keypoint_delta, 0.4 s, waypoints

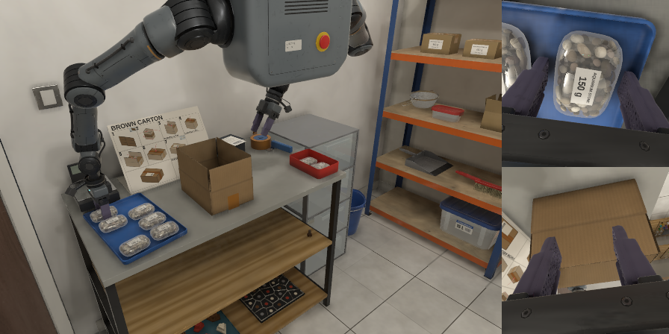R 18 489 1327, -43 85 -32, 59 0 -80, 57. L -568 693 1060, 0 100 0, -62 0 78, 76. Base. Camera 714, -2 44 90, 100 3 0

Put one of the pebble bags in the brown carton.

R500500500 L499500500522500472478500528 B500500500
